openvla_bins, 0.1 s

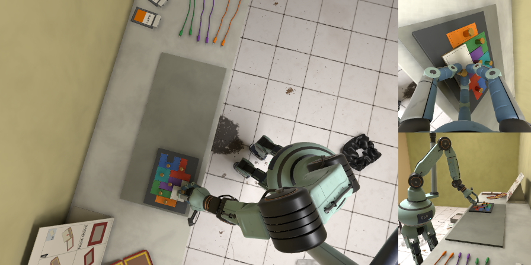R -70 252 952, -69 -6 72, -26 -91 -33, 12, tips 0 -15 146, 10 6 146, -13 8 147. Camera 1023, 0 -10 -100

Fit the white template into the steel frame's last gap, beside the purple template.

128 128 128 128 128 128 0 128 128 128 128 128 128 128 128 128
